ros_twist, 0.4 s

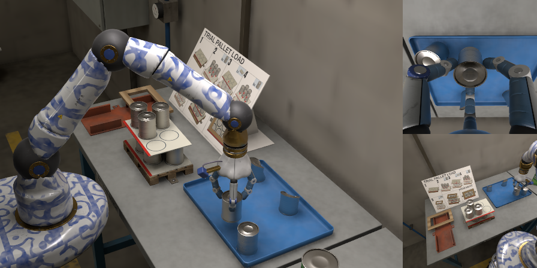R 494 -222 107, 0 0 -100, 50 86 0, 49, tips 0 -32 146, 28 17 146, -28 17 146. Base. Camera -111 -1189 1048, 39 74 -55, 89 -46 1

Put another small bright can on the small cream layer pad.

twist: {linear: {x: -0.005, y: 0.098, z: 0.156}, angular: {x: 0.00, y: 0.00, z: 0.00}}
gripper: {position: 0.034}
thumb: {thumb_x: 0.000, thumb_y: -0.003, thumb_z: 0.000}
index: {index_x: 0.003, index_y: 0.001, index_z: 0.001}
middle: {middle_x: 0.000, middle_y: 0.000, middle_z: 0.000}
cmd_vel: {linear: {x: 0.000, y: 0.000}, angular: {z: 0.000}}
